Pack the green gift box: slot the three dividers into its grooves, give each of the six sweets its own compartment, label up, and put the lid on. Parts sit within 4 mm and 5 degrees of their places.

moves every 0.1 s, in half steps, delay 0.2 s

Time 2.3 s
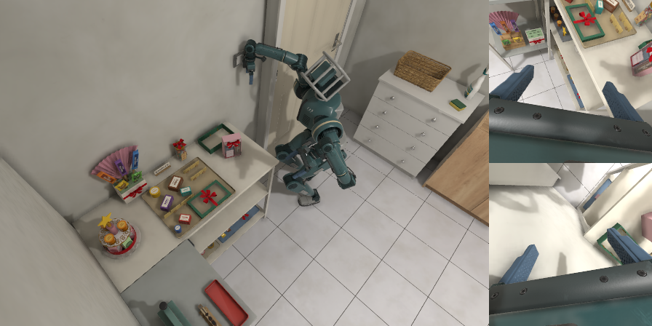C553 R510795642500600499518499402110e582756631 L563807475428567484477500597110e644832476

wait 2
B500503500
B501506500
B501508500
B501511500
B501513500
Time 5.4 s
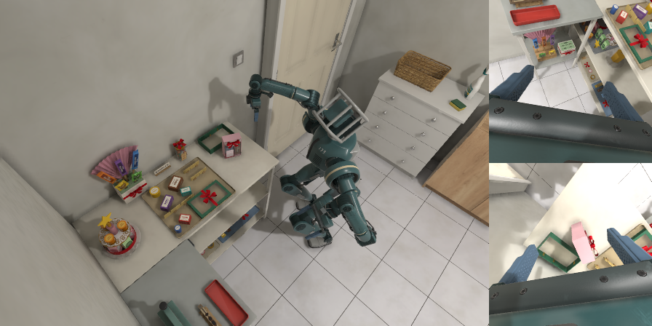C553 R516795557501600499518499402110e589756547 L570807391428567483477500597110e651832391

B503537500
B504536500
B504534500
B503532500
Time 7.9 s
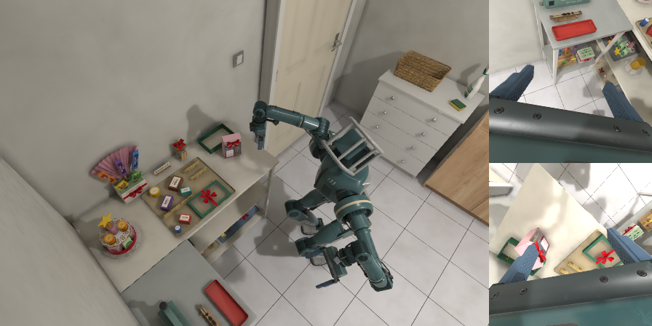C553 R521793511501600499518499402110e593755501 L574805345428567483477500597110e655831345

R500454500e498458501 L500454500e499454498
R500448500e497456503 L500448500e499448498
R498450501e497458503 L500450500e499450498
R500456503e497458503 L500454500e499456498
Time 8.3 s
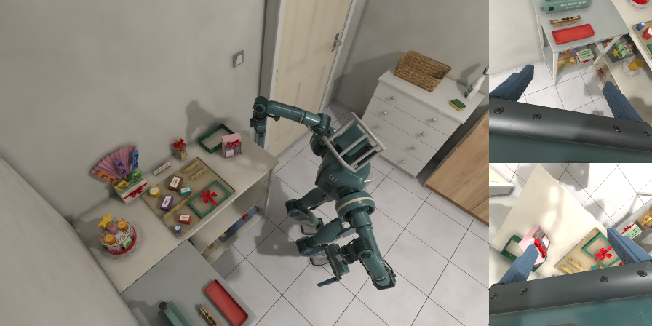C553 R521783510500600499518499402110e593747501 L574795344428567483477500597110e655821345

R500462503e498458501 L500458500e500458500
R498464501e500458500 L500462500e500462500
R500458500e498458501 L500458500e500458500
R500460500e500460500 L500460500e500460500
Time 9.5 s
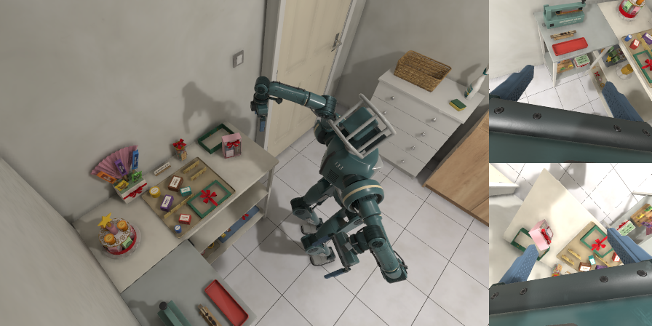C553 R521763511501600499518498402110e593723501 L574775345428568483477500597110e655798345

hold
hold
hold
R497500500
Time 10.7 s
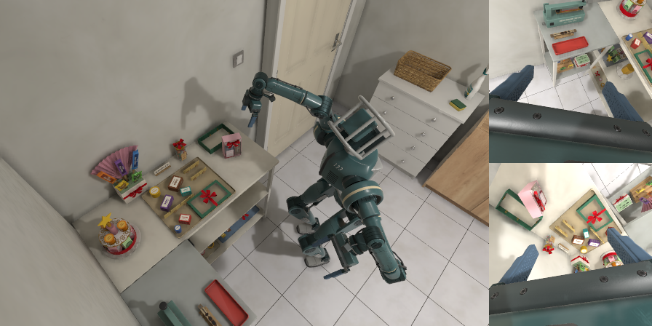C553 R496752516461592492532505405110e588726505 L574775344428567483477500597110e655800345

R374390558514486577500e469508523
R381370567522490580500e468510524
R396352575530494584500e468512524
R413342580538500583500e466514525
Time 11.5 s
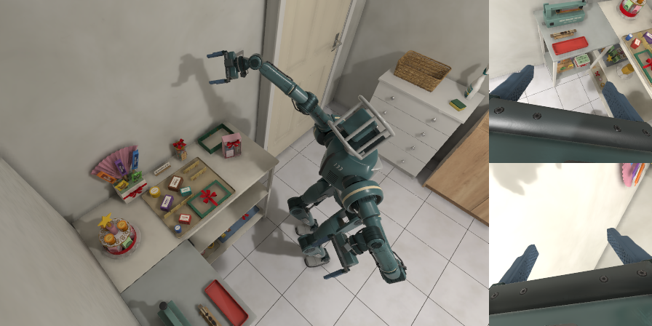C553 R458698543401512509501565424110e573731516 L574775344428567483477500597110e655800345

R512372552543528561500e472520523
R522390542540528555500e474518522
R527410532535528546500e475518520
R530428524530528540500e478518521
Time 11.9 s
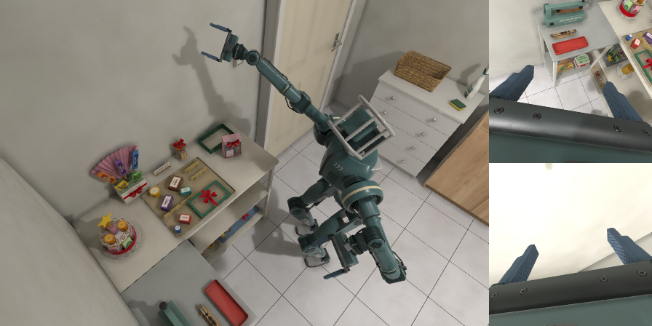C553 R459671554410464523457576451110e567735521 L574775344428567483477500597110e655800345

R528444515522526533500e481516518
R524460514517524527500e483514517
R519470508514518520500e486512514
R515484506510512515500e490510510
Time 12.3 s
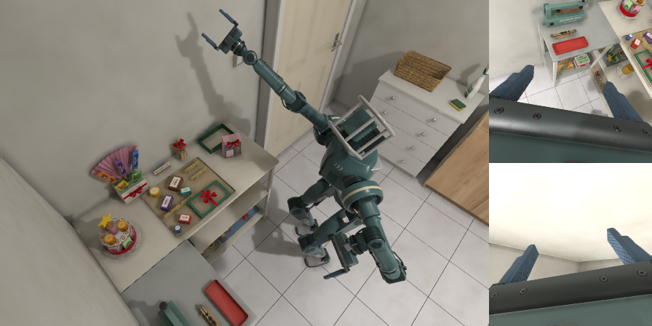C553 R465659559427439530432569475110e563738525 L574775344428567483477500597110e655799345

R508490501505508509500e497504505
R503496500503504503500e497502503
Re498500501
hold
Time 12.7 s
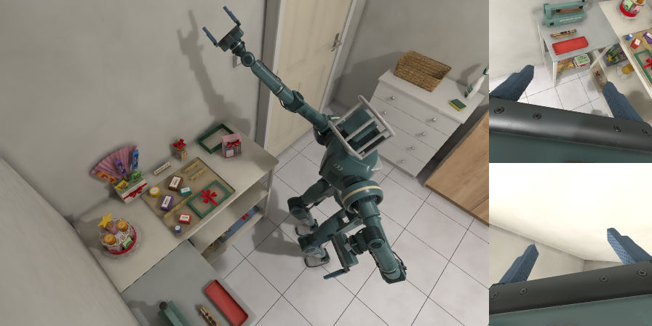C553 R467656559433433532426565483110e562739526 L574775344428567483477500597110e655799345

hold
R513496510498500504500
R525490518495502507500
R531488519495502507500
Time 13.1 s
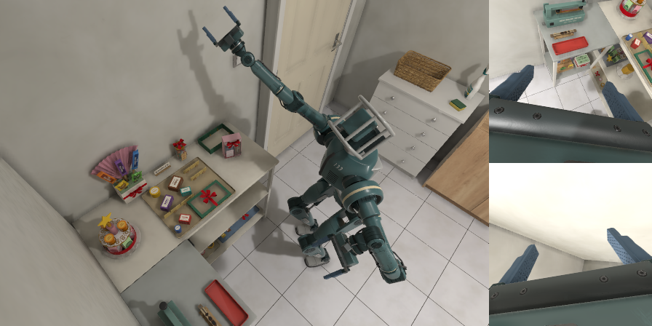C553 R468656560434432532425564483110e561740526 L574775344428567483477500597110e655800345

R530488517495502507500
R529492520496502508500e480526491
R529490520496502508500e470538501
R527492514496502508500e474534506
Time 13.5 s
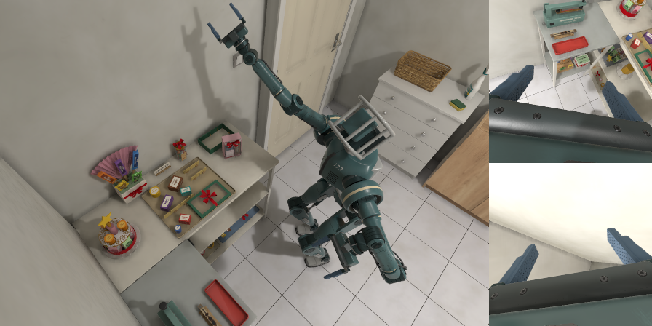C553 R474654564438430535422560482110e560743522 L574775344428567483477500597110e655800345

R541486521496502511500e479528507
R568478535493504516500e478532508
R592472546494506524500e476534512
R605476548496506527500e476538518
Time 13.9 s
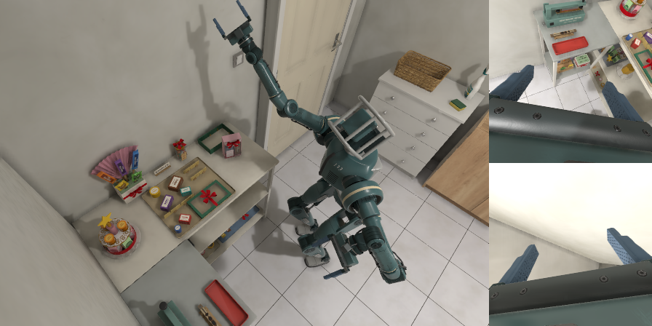C553 R483651569444427539417553482110e554750524 L574775344428567483477500597110e655799345

R611482546497504528500e476540525
R616488539500504528500e475548539
R616500531506504529500e472558554
R614516515514502527500
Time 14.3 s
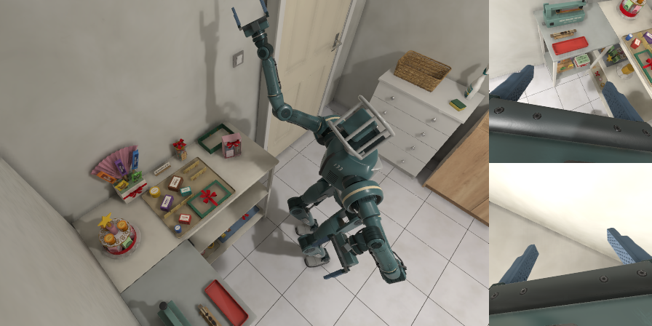C553 R510646579464417542407533485110e549758530 L574775344428567483477500597110e655800345

R610532498523500525500
R596546478531500521500
R579558463535500518500
R561566452537498513500
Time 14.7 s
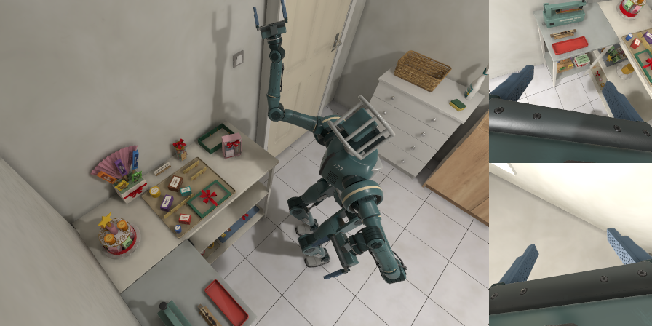C553 R532654577478406526402519489110e545777548 L574775344428567483477500597110e655800345

R546570446539498509500
R537572441540498508500
R529574437539498507493
R522576435539498504500
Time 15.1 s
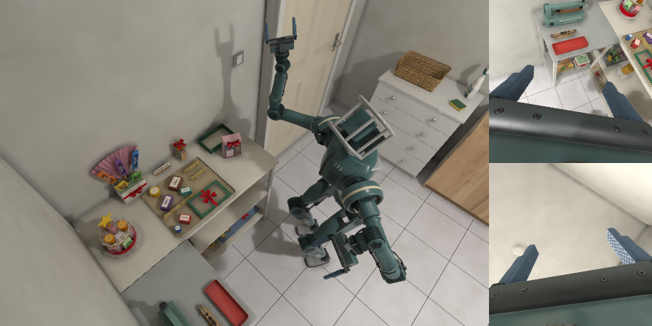C553 R540667566484401501402516492110e551796570 L574775344428567483477500597110e655800345

R515578433541500502490
R512578433541500502500
R509578430540498501493
R504580427540498501500
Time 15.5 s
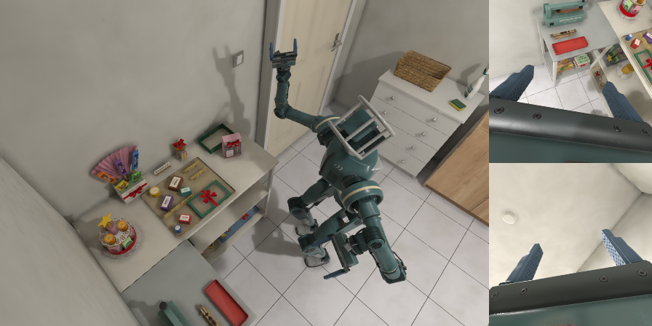C553 R544684552486405472401516495095e564807585 L574775344428567483477500597110e655800345

R501580426540498501492
R499582426540500501500
R496582426541500500493
R493582425540500498500
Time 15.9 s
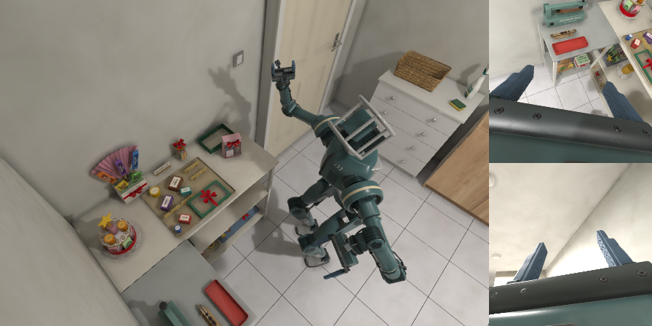C553 R545703534487419443401517500075e576811594 L574775344428567483477500597110e655800345

R492584424540500498493
R489586424541498500500
R489586424541498500492
R487586425540500498500
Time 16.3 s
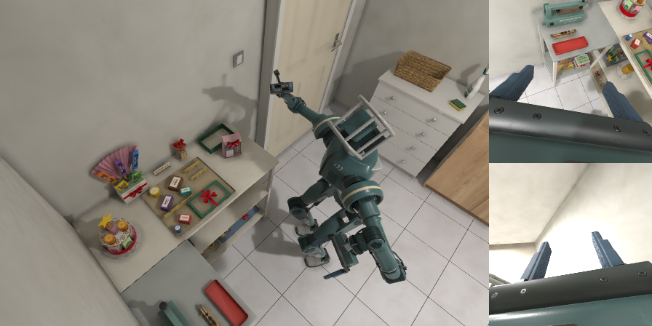C553 R543721518487439422401517503061e584809600 L574775344428567483477500597110e655800345

R487586425540500498493
R487586425541500500500
R486586426541498500492
R484586427540498498500
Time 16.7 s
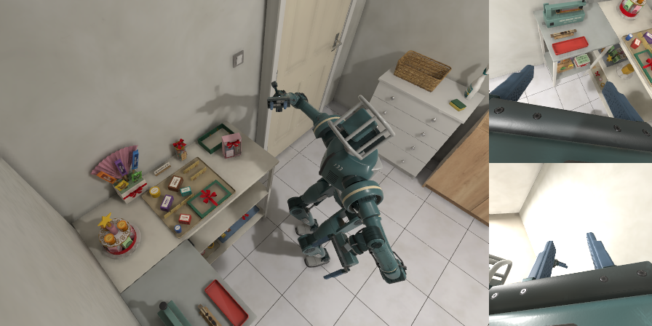C553 R540740501487465407402516508046e586801602 L574775344428567483477500597110e655800345

R483588426540500498493
R483590426541500500500
R481590427541498500493
R480590428541498500500
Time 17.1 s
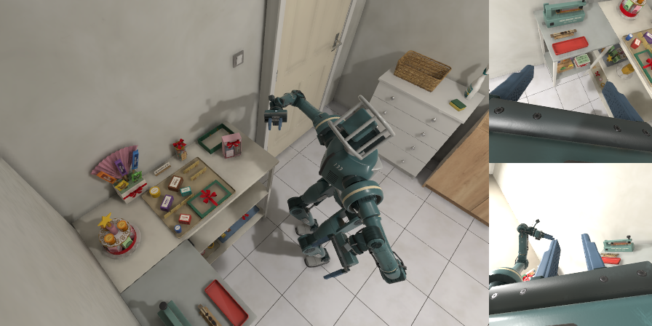C553 R537759486488493401402513511031e579796599 L574775344428567483477500597110e655800345

R480588428541498500492
R480588428541500500500
R478588430541500500500
R478588430540498501500
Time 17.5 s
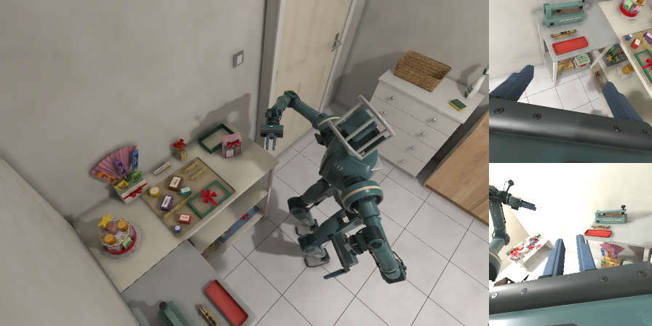C553 R533775473489519402401511513020e567791590 L574775344428567483477500597110e655800345

R477588431540498501500e444468432
R478588433540498501500
R478586433540498501500
R478588433540498501500
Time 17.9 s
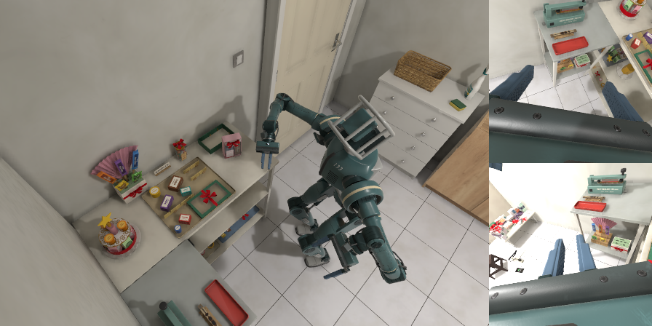C553 R528796456491549413401506513020e555785576 L574775344428567483477500597110e655799345

R475584435540498501500
R478574443535498502500
R482562450530498501500
R486546465521498501500
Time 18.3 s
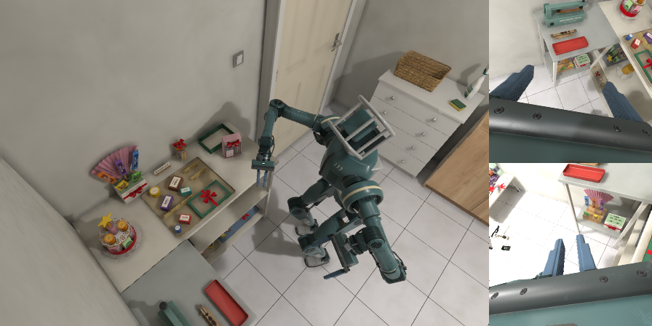C553 R524812444492569428401502512020e546782556 L574775344428567483477500597110e655800345

R491530479513498500500
R495514491506500501500
hold
hold
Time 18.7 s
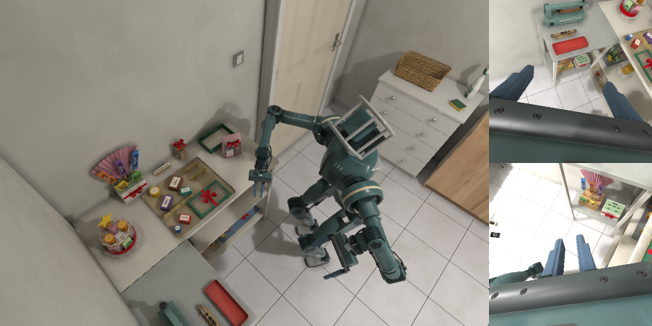C553 R522819439493577436401500511020e543781546 L574775344428567483477500597110e655800345

hold
R500496500 L500498500
R500486500e500480500 L500488500e500488500
R500472500e500466500 L500472500e500472500
R500464500e500460500 L500464500e500464500
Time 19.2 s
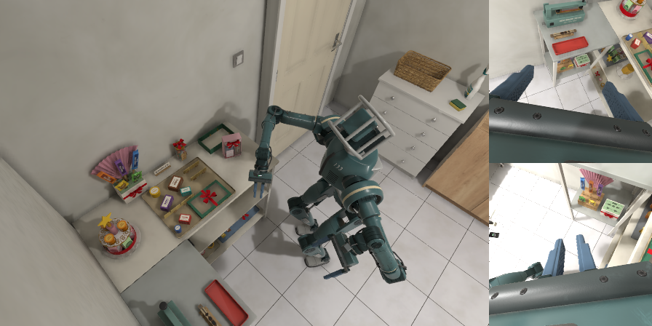C553 R522818439493576436401500512020e544780546 L574774344428567483477500597110e655799345

R501472502e500468500 L500470500e500470500
R500484500 L500484500
hold
R500500500
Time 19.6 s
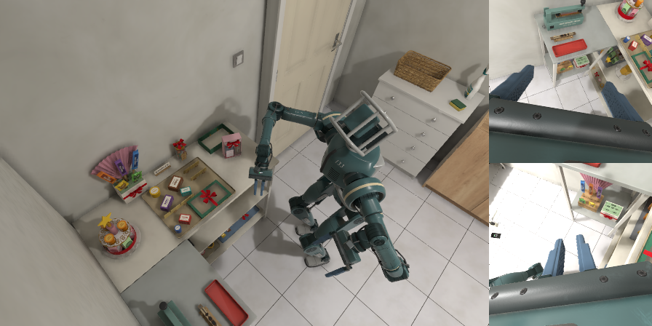C553 R522812439493576436401500512020e544773547 L574767344428567483477500597110e655792345

hold
hold
hold
B502502498
B506505495
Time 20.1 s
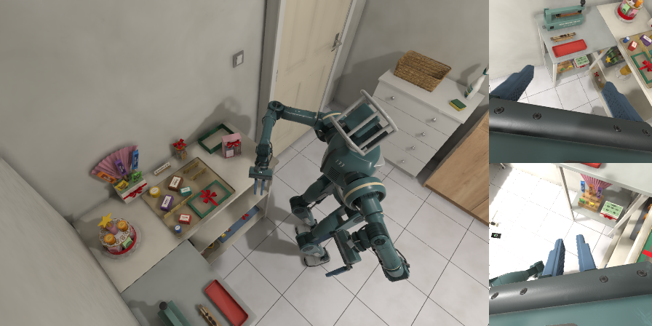C553 R522812439493576436401500512020e544773547 L574768344428567483477500597110e655793345

B512509491
B518513487
B524517483
B529521480
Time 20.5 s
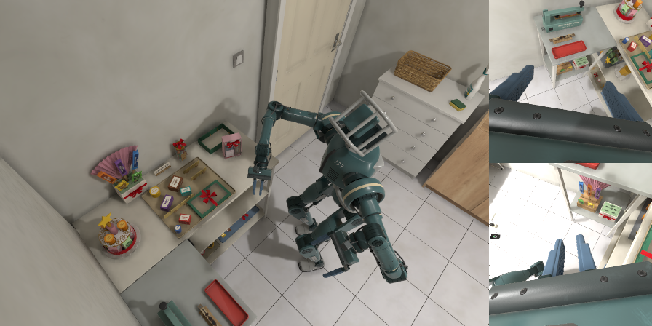C553 R518812438491576436401500513020e541773545 L569767343428567485479500598110e647793341

B533524476
B537527473
B541529470
B544532468
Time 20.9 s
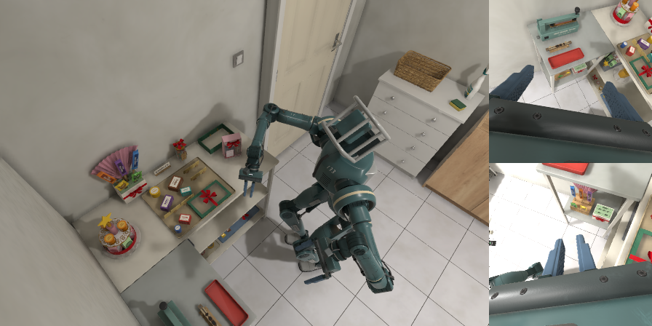C553 R505812435487576437402500520020e534773540 L549767336427567489485500599110e626793328

B547534466
B550535464
B551536463
B552537462
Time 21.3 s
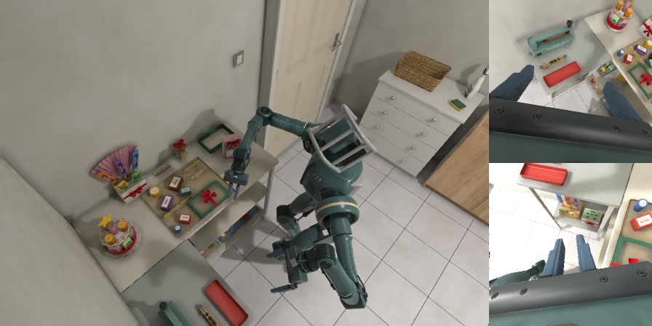C553 R484812431481576438404500529020e524773533 L519767329426567496495500600110e594793314

B553537462
B553537462
B552536463
B550535464
